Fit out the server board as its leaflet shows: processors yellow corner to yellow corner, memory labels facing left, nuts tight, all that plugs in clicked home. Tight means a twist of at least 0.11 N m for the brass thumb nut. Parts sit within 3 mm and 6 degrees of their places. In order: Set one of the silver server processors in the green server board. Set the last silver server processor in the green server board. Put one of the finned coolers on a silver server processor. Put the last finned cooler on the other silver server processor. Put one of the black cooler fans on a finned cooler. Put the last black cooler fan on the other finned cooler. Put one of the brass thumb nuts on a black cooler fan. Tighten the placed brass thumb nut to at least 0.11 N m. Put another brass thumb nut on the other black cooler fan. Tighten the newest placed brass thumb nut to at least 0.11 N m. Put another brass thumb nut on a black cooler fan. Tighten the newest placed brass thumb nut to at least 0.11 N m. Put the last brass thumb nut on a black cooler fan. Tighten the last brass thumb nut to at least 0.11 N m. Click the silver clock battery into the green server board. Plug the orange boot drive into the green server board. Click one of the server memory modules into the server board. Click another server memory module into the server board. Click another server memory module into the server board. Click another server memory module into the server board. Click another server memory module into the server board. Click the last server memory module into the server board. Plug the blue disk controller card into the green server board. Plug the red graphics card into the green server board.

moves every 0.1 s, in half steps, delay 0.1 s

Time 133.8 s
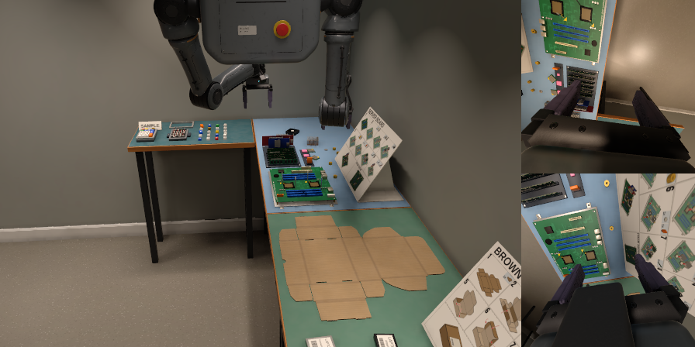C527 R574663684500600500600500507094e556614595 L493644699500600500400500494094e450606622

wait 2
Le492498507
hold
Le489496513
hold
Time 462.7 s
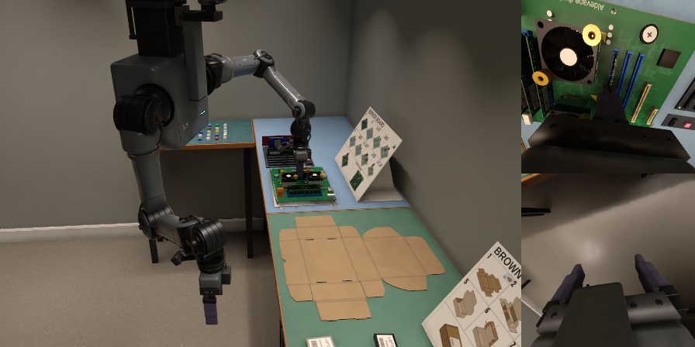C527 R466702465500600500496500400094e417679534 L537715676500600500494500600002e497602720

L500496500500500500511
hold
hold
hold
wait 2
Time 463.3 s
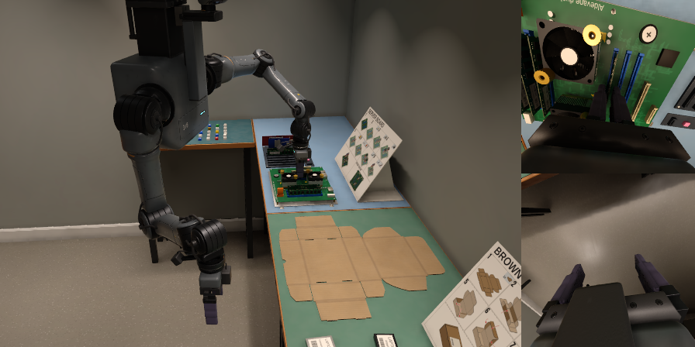C527 R466702465500600500496500400094e417679534 L537714676501600500494500600013e496602720

L499466503501500502500
L496434514
L491442547
L481472583
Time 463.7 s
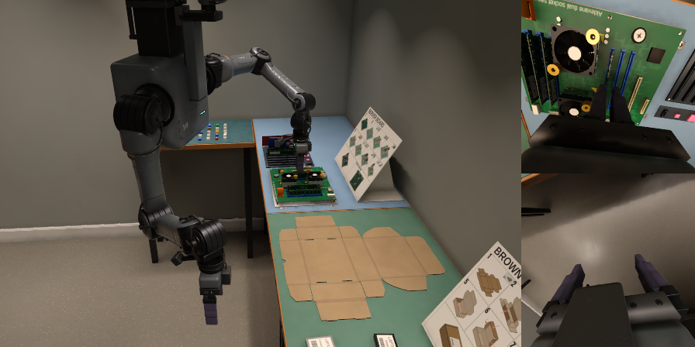C527 R466702465500600500496500400094e417679534 L537705678500600500494500600013e493600722

L475494600
L473506604500500500503
L476510605
L476512605
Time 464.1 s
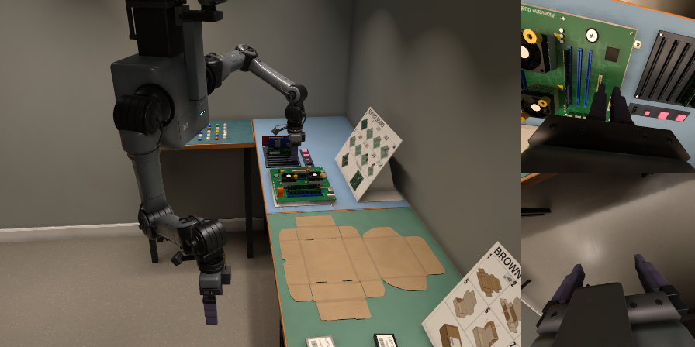C527 R466702465500600500496500400094e417679534 L532704700500600500494500600013e478598730

L475512603
L475510603
L476510605
L477510604e470502504
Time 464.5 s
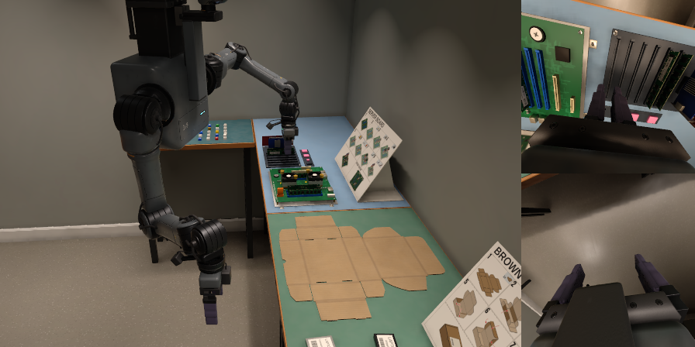C527 R466702465500600500496500400094e417679534 L526707723500600500494500600016e467596733

L475510600
L477512595
L483518570
L491524540
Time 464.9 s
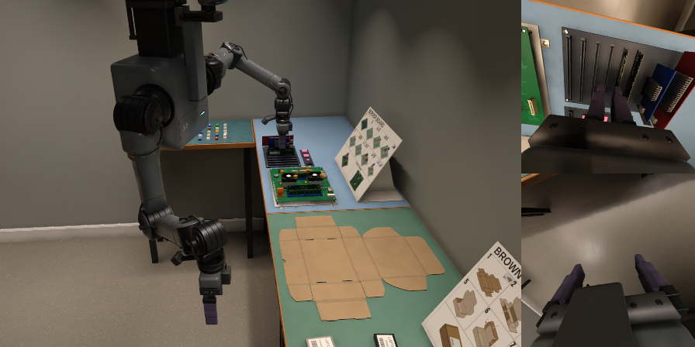C527 R466702465500600500496500400094e417680534 L521709745500600500493500600016e462596734

L497518515
L500506504
hold
hold
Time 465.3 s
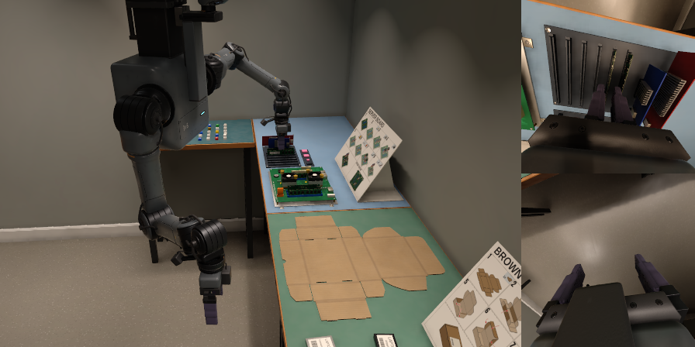C527 R466702465500600500496500400094e417680534 L520712748500600500494500600016e464596734

L499514498
L499528498
L499530498
L500526500
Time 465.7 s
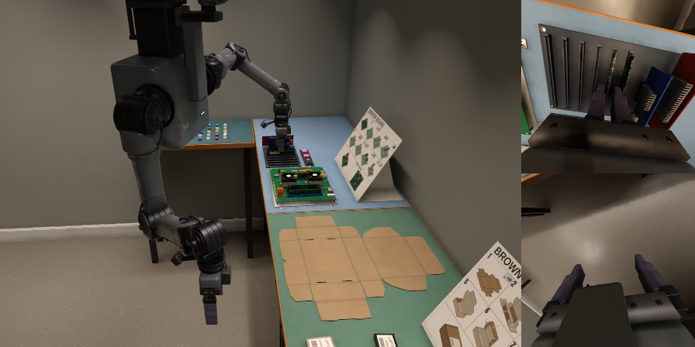C527 R466702465500600500496500400094e417680534 L520716748500600500494500600016e466597734

L500514500
L500504500
hold
L500500500500500500484
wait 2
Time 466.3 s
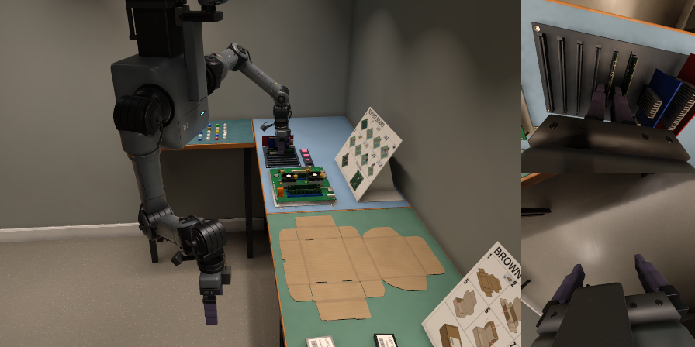C527 R466702465500600500496500400094e417680534 L520719748500600500494500600016e468598733

hold
hold
hold
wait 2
L500490500
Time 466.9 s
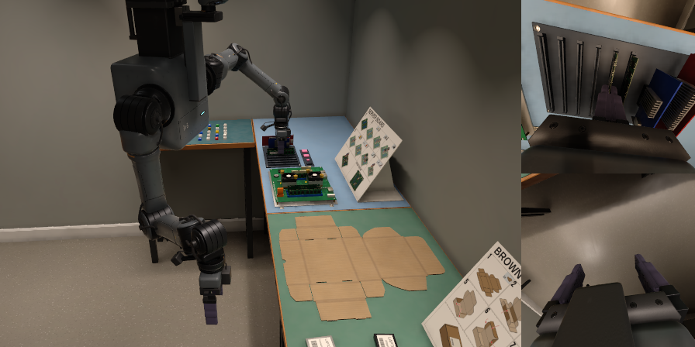C527 R466702465500600500496500400094e417680534 L520719748500600500494500600002e468598733

L500482500
L500474500
L501468497500502500500
L504458486500518500500
